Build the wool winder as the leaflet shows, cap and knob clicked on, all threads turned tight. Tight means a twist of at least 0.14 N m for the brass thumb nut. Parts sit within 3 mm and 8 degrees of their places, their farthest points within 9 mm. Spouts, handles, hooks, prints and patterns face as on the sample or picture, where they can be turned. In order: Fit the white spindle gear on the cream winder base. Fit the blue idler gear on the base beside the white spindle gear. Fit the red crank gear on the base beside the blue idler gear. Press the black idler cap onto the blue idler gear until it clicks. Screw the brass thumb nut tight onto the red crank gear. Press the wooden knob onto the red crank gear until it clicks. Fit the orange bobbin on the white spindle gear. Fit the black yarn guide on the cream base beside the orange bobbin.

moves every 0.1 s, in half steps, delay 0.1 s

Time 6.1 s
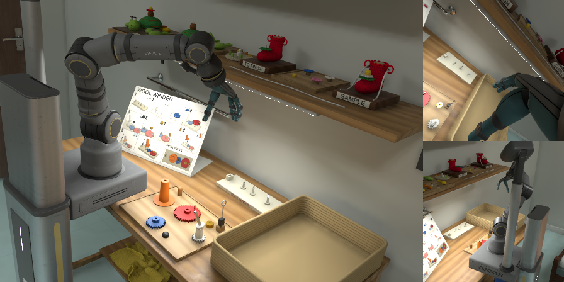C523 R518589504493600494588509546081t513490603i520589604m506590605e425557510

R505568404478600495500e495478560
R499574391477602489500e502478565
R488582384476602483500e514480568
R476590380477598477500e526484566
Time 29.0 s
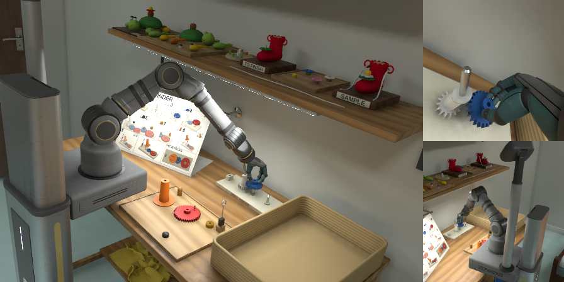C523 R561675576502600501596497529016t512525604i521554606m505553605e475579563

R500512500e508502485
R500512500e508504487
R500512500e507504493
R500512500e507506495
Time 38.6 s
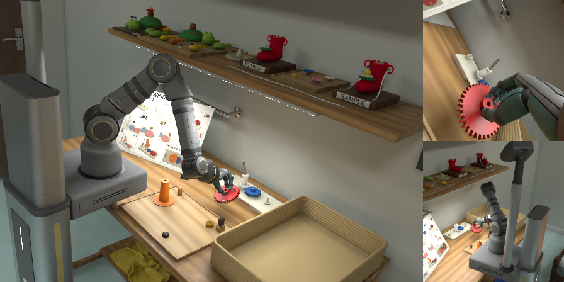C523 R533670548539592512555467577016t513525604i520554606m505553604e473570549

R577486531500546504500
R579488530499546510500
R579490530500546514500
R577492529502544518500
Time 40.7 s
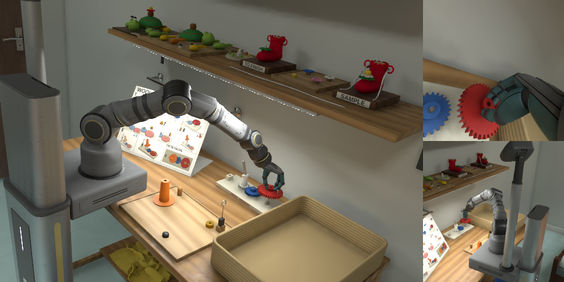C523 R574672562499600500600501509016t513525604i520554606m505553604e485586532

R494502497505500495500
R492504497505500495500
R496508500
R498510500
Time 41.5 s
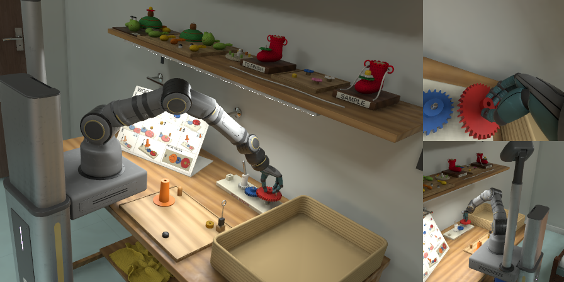C523 R573675562502600503600498509016t513525604i520554606m505553604e485585533

R500512502
R500512500
R500514500
R500512500t501511497i498490497
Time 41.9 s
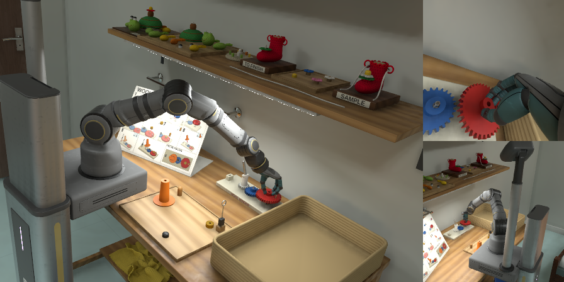C523 R573677562502600503600498509016t513525604i520554606m505553604e485586534

R500512500
R500512500
R500512500
R500512500
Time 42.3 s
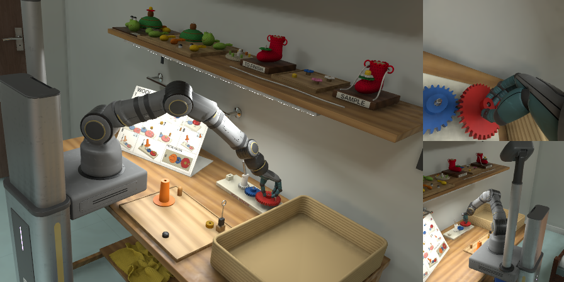C523 R573680562502600503600498509016t512525604i519554606m505553604e486587535

R500512500
R500512500
R500512500
R500510502
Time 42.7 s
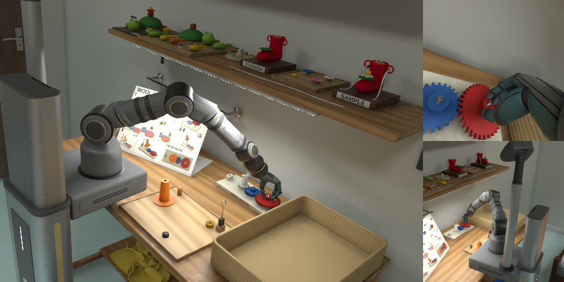C523 R573682562502600503600497509016t512525604i519554606m505553604e486589536

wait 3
Rt501510497i499492497m500497499
Rt501505499i500496499m500499500
Rt500499500i500501500m500501500
Rt500499500
Rt500498500i500502500m500502500
R500498500t500498500i500502500m500502500
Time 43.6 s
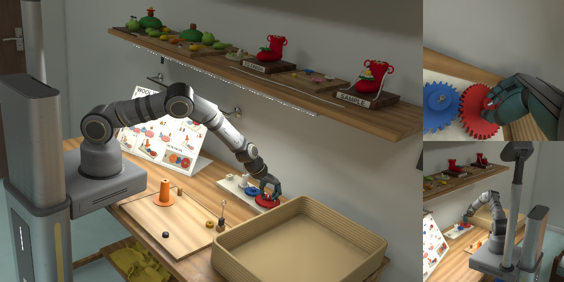C523 R573683562502600503600497509019t512524604i520556606m505554605e487589536

R498484500t500496500i499504500m500504500
R496464498t500494500i500506500m500507500
R479448487501496494500
R462446477501490488500
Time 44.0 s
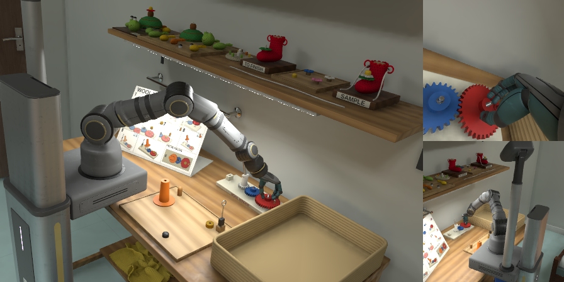C523 R573681562502600503600498509027t512520604i519560606m505558605e486588536

R449460470502486484500t501498500
R447474469504486484500
R451482468504488484500
R454486466504490484500
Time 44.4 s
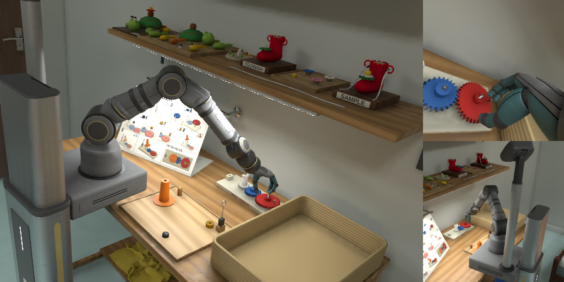C523 R566674558510599504598490516033t513517604i520563606m505562605e479576545

R443490457504486482500
R422492446505478478500
R403492434505474476500
R392492429507470477500
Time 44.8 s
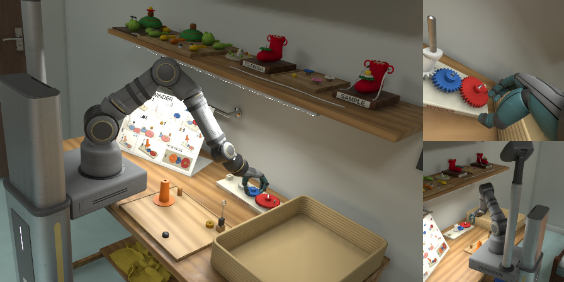C523 R556672551520598508595479524034t513516604i520563606m505562605e474572551

R390494426506470481500
R390496428506468487500
R390498428503468492500
R390500428500468500500
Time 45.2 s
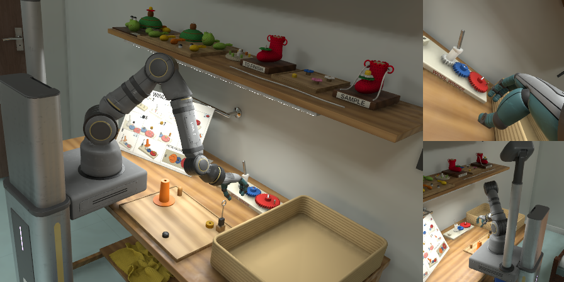C523 R537670539531594516585466539034t513516604i520563606m505562605e471568544

R390502428497468506500e499498462
R392504431493468511500
R393506431488468515500
R393508431483468520500
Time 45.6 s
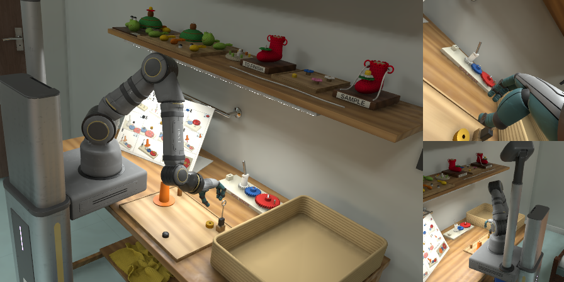C523 R518670526527594520577467555034t513516604i520563606m505562605e471567537

R393510431481468522500
R395512433477470525500
R401514436475470525500
R410516441473472525500
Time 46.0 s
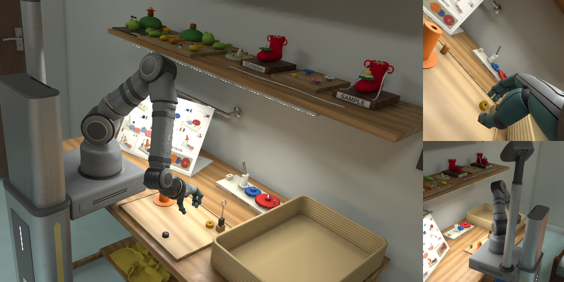C523 R499671515514598514568481571034t513516604i520563606m505562605e470567533

R429522453478478519500
R455530468484486514500
R478530483
hold
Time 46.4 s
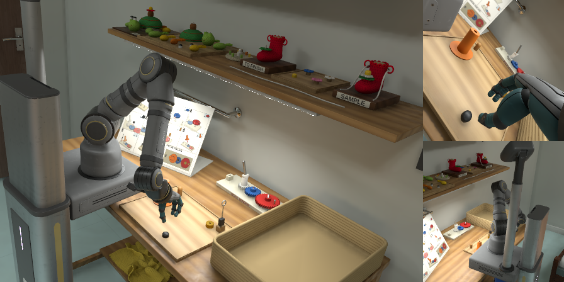C523 R486675506501600502559498580034t513516604i520563606m505562605e471568531

hold
hold
hold
R502520502498498500500i500499499
R502538504
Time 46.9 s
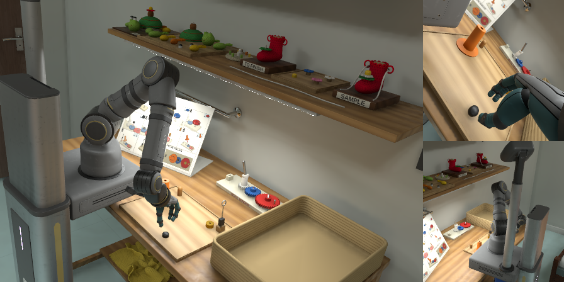C523 R485677505500600500559500581034t513516604i520563606m505562605e472569531

R502552504
R502552502
R502546502
R502536502
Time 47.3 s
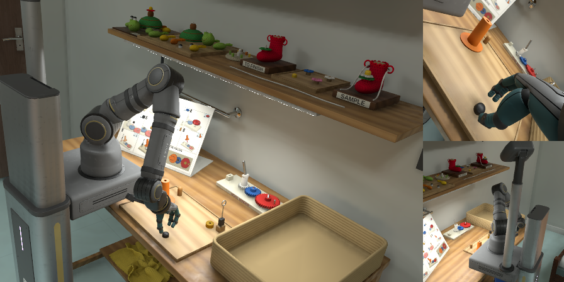C523 R485685505500600500558500582033t513516604i520562605m505562605e477574528

hold
R500508500
hold
hold
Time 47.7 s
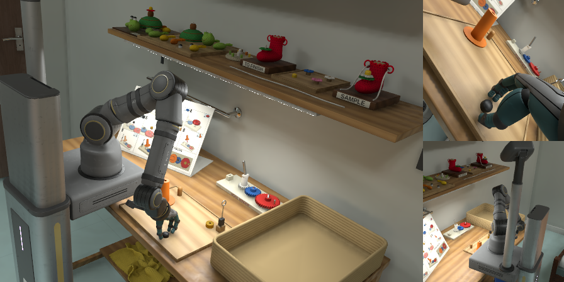C523 R485689506500600500558500582033t513516604i520562605m505562605e479578526

hold
Rt500505500i500496500m500495500
R502500502t500511500i500490500m500490500
Rt500511500i500490500m500489500
Rt500502500i501500500m500499500
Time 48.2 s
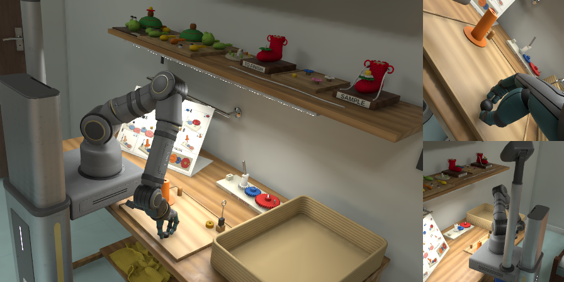C523 R485689506500600500558500582020t513523604i520555605m505555605e479578526

Rt501506498i500499499m500500499
Rt501511496i499496498m500498498
Rt501507498i499496499
Ri499495499m500496499
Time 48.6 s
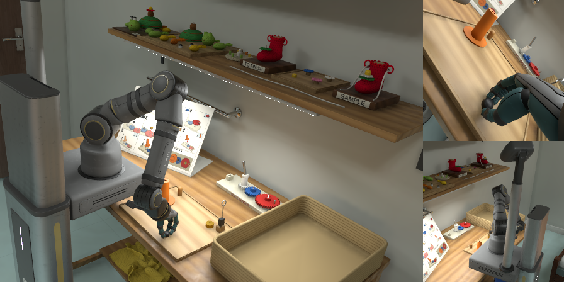C523 R485690506500600500558500582016t513526603i520555605m505554604e479578526

hold
hold
Rt500507498
R500496500
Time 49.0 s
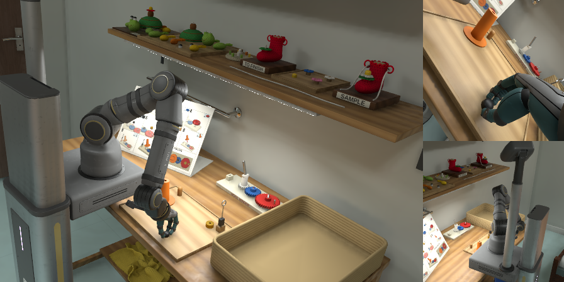C523 R485690506500600500558500582016t513525604i520554605m505553604e479578526

R502482500
R505464505502502498500
R528456519507506491500
R552458536514510482500
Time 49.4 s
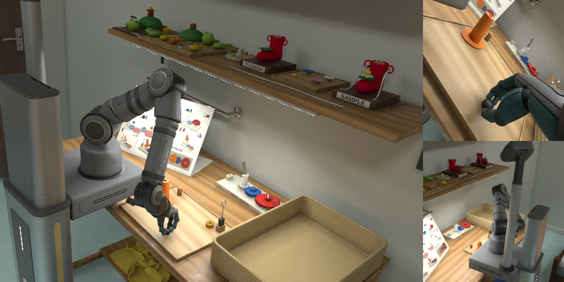C523 R486686506501600500558499581016t513526604i520554605m505553604e478576527

R578464554519514474500
R593468566524516469500
R600472572524518467500t501508498
R604474577522520466500t502510498i499494499m500496499
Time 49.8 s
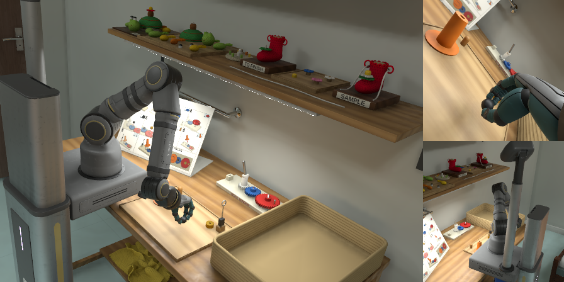C523 R500680515516598511563481575016t513526604i520554605m505553604e474572529

R603474579520520468500t502511497
R603476581515522472500
R603478583513522475500t501512497i499492498m500495498
R602480587510522481500m500494498
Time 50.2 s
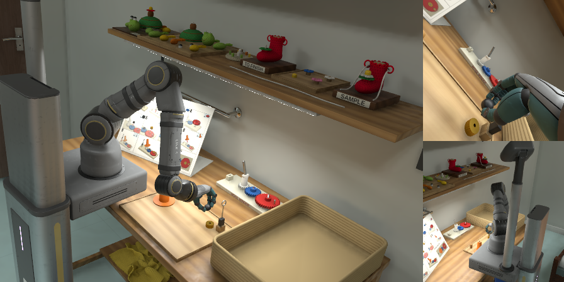C523 R518675529535592518567462564015t513526604i520555605m505553605e474571531

R600482593505522489500
R599484595500522498500
R597486600497520508500
R595488602494520517500
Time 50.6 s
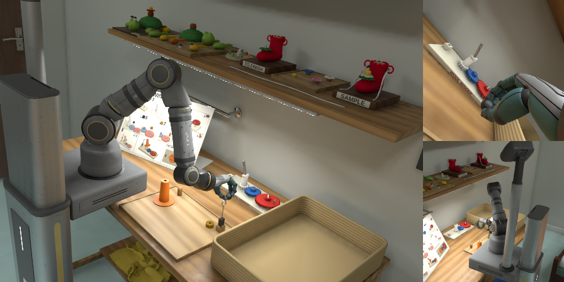C523 R536672544542589516572456554015t513526604i520553605m505553605e474570539

R588488605491520527500
R582490605490520535500
R573492599489518541500
R562498588489516541500
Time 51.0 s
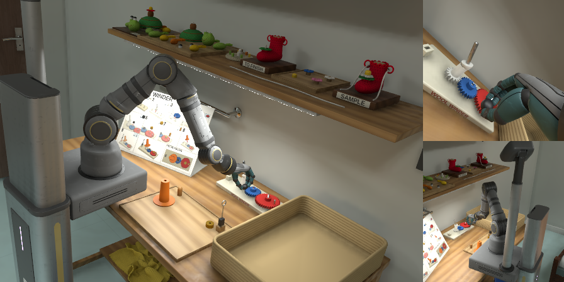C523 R551671561528596507584472547015t513526604i520553605m505552605e472569547

R547500564490514535500e529522457
R535506542491512523500e538534420
R531498528494510515500e542548388
R531492526499508512500e538558398
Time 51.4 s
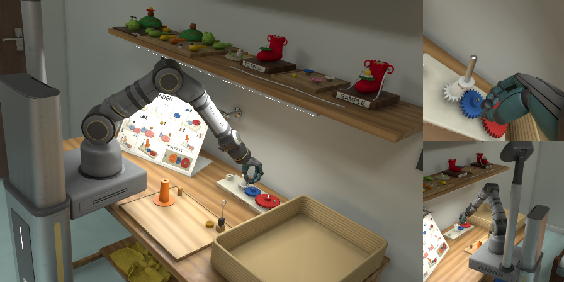C523 R557672572508600500591493541015t513526604i520553605m505552605e476573542

R523498523501506512500
R514516520501502512500t502511497i500495499m500496499
R507526513t502509498i500496499m500497499
R503520506
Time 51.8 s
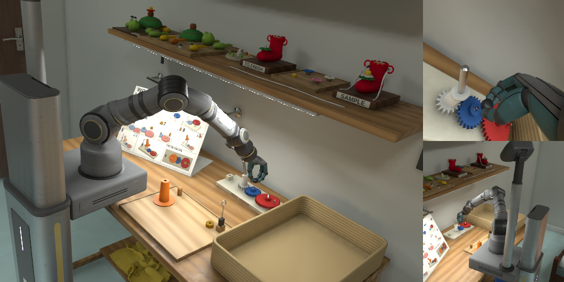C523 R561673576501600500592500538015t513526604i520554605m506553605e482582529

hold
hold
hold
hold
R500502500499502508500
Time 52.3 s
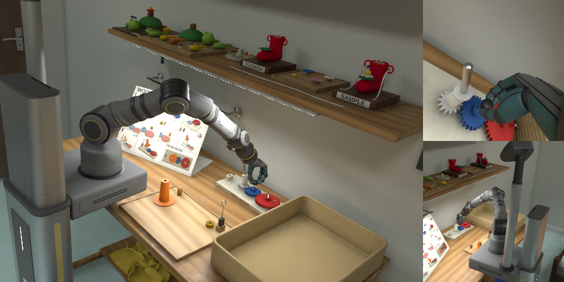C523 R562675576500600500592500538015t513526605i520554605m506553605e483584529

R500504500500502516500
R500504500500502520500
R498504500502500520500
R498506500500500514500
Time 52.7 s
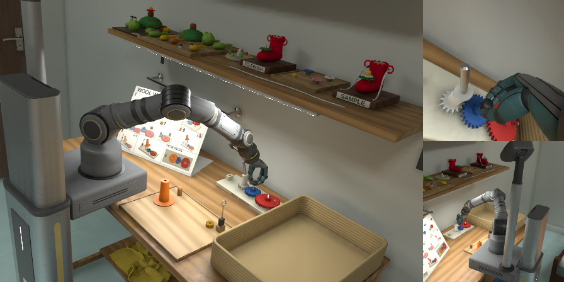C523 R561676576491600499592508537015t513526605i520554605m506553605e485588527

R498510500
R500512502
R500514502
R500514500
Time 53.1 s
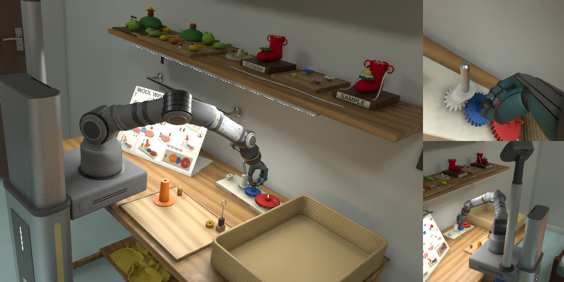C523 R561678576487599500592513537015t513526605i520554605m506553605e486591526

R500512500
R500508500
hold
hold
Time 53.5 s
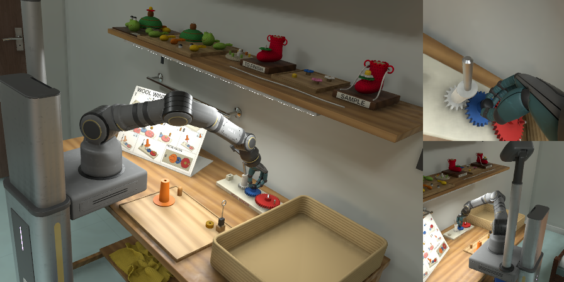C523 R561680576487599500592512537015t513526605i520554605m506553605e487592526

hold
Rt500504499i499497500m500499500
Rt500499500i500499500m500499500
Ri500501500m500501500
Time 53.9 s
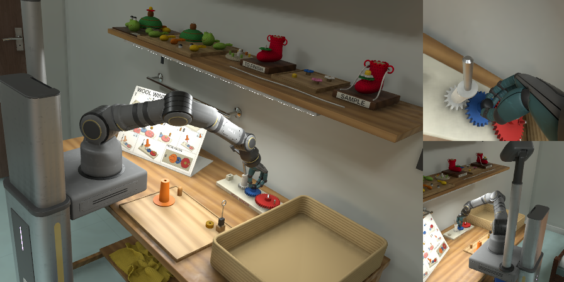C523 R561680576487599500592512537016t513525605i520554606m506553605e487592526

Rt500499500i500502500m500502500
R500496502500500496500t500498500i500503500m500503500
R500492502501500492500t500497500i500503500m500503500
R502486502500500486500t500494500i500504500m500505500
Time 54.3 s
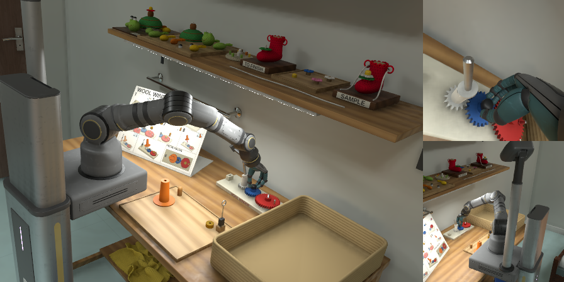C523 R561679576488599500592511537021t513523605i520557606m506556605e486592526

R500482500500500482500
R500484500500500484500t500497500
R498486502501500488500
hold
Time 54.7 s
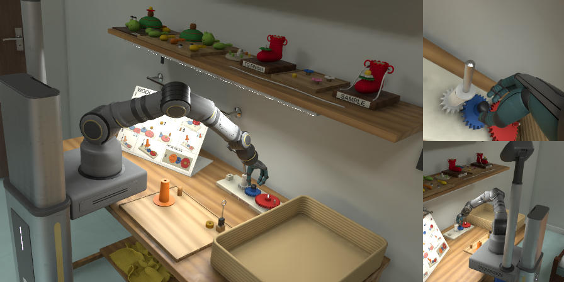C523 R561677576497600500593503537029t513518605i520560606m506560605e484586529

hold
R500498500500500498500
hold
hold
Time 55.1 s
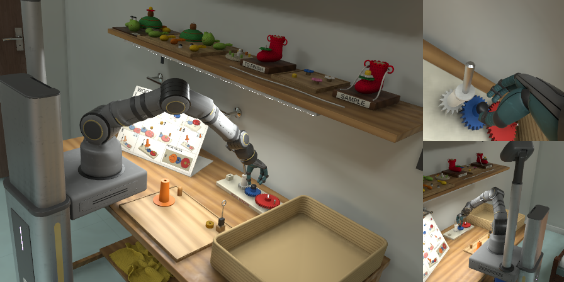C523 R561676576499600500593500537030t513518605i520560606m506560605e484584530

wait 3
R502502500t500507500i500493500m500495500
R502502500498498500500
R502502500t500507500i500493500m500495500
Rt500506500i500493500m500495500
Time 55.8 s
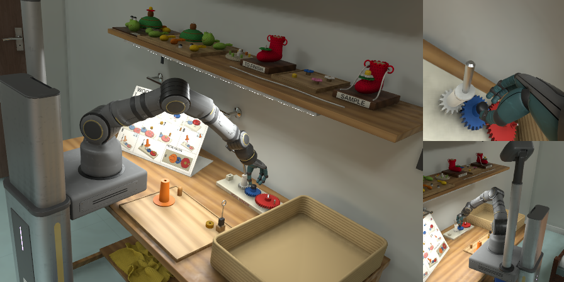C523 R561676576500600500593500538021t513523605i520555606m506557605e484584530

Rt500505500i500493500m500495500
Rt500506500i499492500m500495500
Rt500506500i499492499m500495500
Rt500506500m500495500
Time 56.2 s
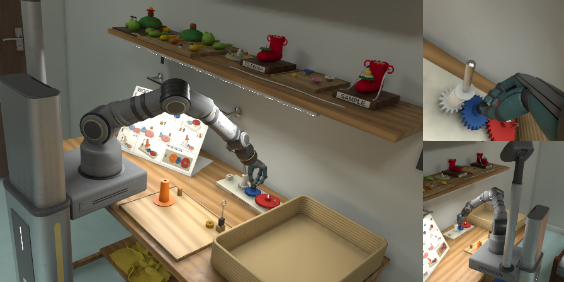C523 R561677576500600500592500538008t513529605i520547606m506551605e484584530

Rt500506499i500497499m500495500
Rm500494500
R500504500t500505498i500498499m500498499
R500510500t501511496i498494498m499497497
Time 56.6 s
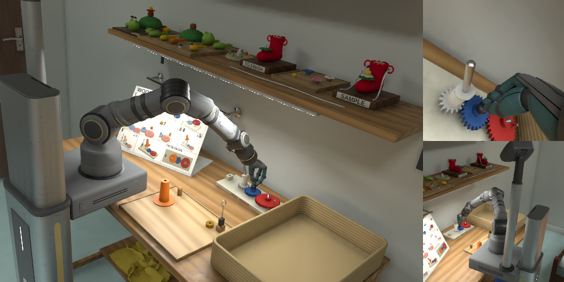C523 R561676576500600500592500538000t513535605i520543606m506544606e484584530

R500514500t500505499i499497499m499500499
R500518500t501511496i498494498m499497498
R502522500t502518492i497491496m500493496
R502526500t503520491i497490496m500492496
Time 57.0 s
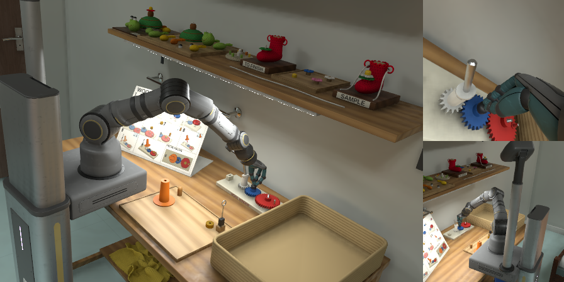C523 R561677576500600500592500538000t512536604i520542605m505544604e484585531

hold
hold
R504510500
R504496500t503518492
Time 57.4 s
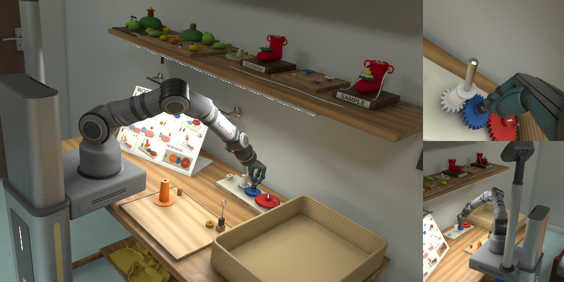C523 R561677576500600500592500538000t512537604i519542605m506542604e484585531

R504492500i498491496
hold
hold
Rt502517492
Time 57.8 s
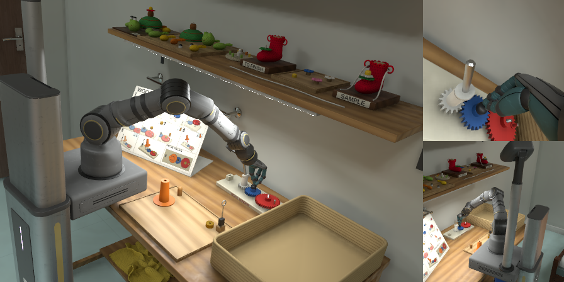C523 R562676576500600500592501538000t513538604i521541605m506542604e484584530

Rt502517492
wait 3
Rt502512494i497495497m498496498
Rt501504498i499498499m498500500
Rt500500499i500499500m499502501
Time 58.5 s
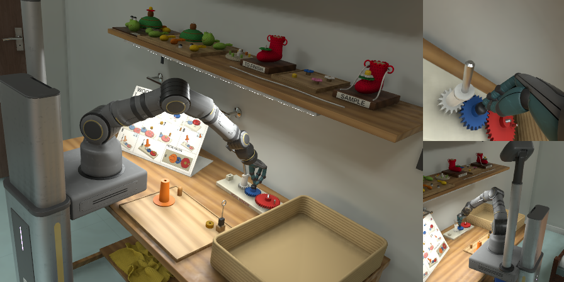C523 R562676576500600500592500538000t513539603i521542605m505542604e484584530

R498490498t500497500i500501501m500504502
R495476493502500498500t500488501i501510501m500512502
R486468484503498492500t500478501i501519501m500516501e478468485
R477472471505496489500t500478501i501521500m501518500e468452498
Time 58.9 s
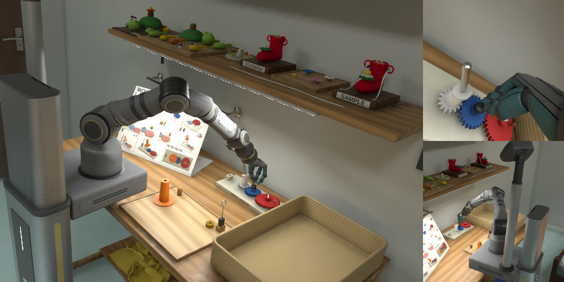C523 R561674575500600500592500538005t513531604i521547607m504551606e483583530

R464486461505492489500i500515498e460438533
R457490453508492487500i498508498e452432577
R448484433510490481500t500498500m500502499e447434576
R434476413513488479500e445444538
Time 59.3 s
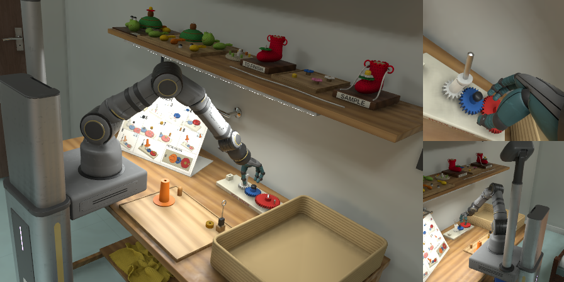C523 R555671569509600504590491542040t513513605i521565606m505566606e477574534

R424480394510488481500
R421488390508486487500
R420498392503484494500
R420506396498484504500
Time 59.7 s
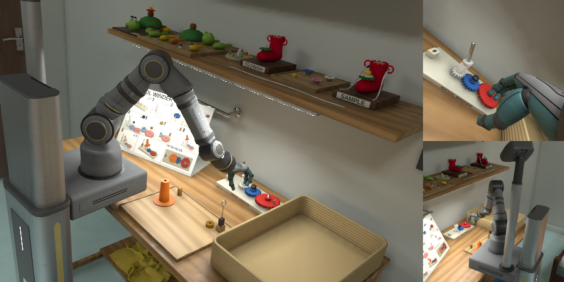C523 R543668552519598511585478548040t513513605i520565605m505566605e468565537

R420512396492484513500
R422518398488484519500
R427522403483484524500
R434528412481486526500
